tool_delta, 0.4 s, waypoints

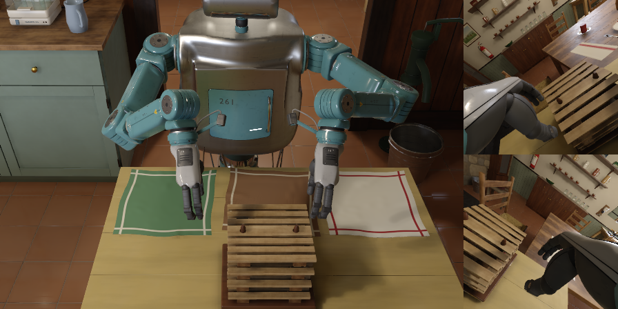R -72 750 768, 15 99 -1, -4 -1 -100, 59, tips 15 11 124, 21 85 126, 4 85 125. L 186 746 768, -14 99 -1, -3 0 100, 59, tips 15 -9 125, 21 -84 126, 4 -83 125. Base. Camera 1779, 0 62 78, 100 0 0

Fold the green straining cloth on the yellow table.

R481475491501490495484t500507500i500490500m500491500 L536527500500491505485t500492499i500509499m500508500 B500500500
